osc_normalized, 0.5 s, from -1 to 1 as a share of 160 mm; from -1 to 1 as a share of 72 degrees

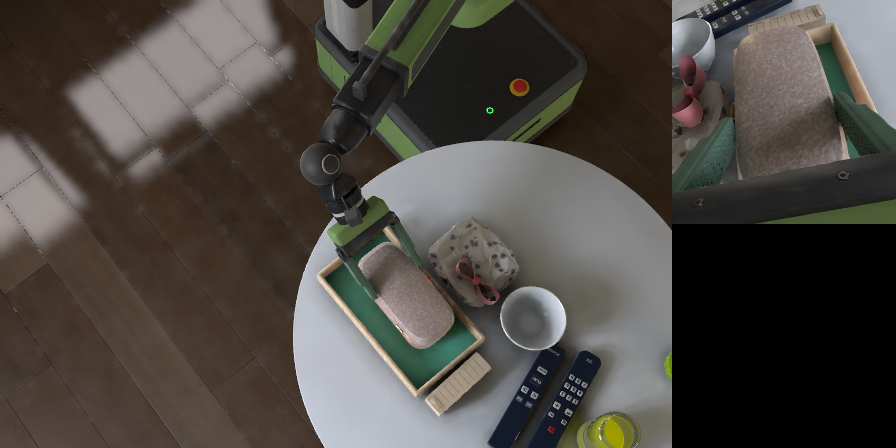R 448 -571 100, 79 -1 -61, -2 -100 0, 92. Camera 744 -854 1616, -28 17 -95, 63 78 -5

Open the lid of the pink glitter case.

[0.009, -0.052, 0.100, 0.216, -0.033, -0.009, -0.58]
